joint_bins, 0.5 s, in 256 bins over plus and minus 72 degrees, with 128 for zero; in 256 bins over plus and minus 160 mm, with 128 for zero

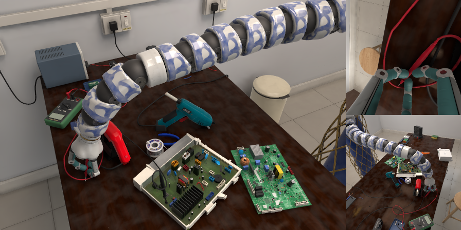R joints 22 29 -11 -1 -7 -21 -165, 1026 -300 759, 33 -8 -94, -91 22 -34, 21, tips 0 4 136, 14 22 134, -14 21 134. Torso joints 460. Camera 994 320 1492, -31 -67 -67, -91 42 0

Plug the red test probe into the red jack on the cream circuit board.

128 129 124 127 126 128 136 40 128 127 130 128 128 128 128 128 128 127
